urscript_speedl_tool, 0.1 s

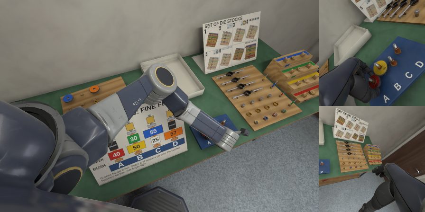R 525 288 134, 0 100 0, 40 0 92, 96, tips 15 -12 123, 21 106 124, 4 106 125, -13 107 122, -28 104 102. L 221 701 320, 0 100 0, 12 0 -99, 21, tips 16 -22 124, 16 -70 125, 7 -45 63, -10 -43 56, -22 -42 51. Base. Head 24 56. Camera 739, 0 83 56, 100 0 0

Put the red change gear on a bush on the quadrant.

speedl(in_tool([0.000, 0.000, 0.000, 0.00, 0.00, 0.00]), a=5) # right
rq_move(0) # right
set_thumb([0.000, 0.000, 0.000]) # right
set_index([0.000, 0.000, 0.000]) # right
set_middle([0.000, 0.000, 0.000]) # right
set_ring([0.000, 0.000, 0.000]) # right
set_little([0.000, 0.000, 0.000]) # right
speedl(in_tool([0.000, 0.000, 0.000, 0.00, 0.00, 0.00]), a=5) # left
rq_move(237) # left
set_thumb([0.000, 0.070, 0.010]) # left
set_index([0.000, -0.080, 0.020]) # left
set_middle([0.000, 0.000, 0.000]) # left
set_ring([0.000, 0.000, 0.000]) # left
set_little([0.000, 0.000, 0.000]) # left
set_base([0.000, 0.000, 0.00])
set_head([0.00, 0.00])
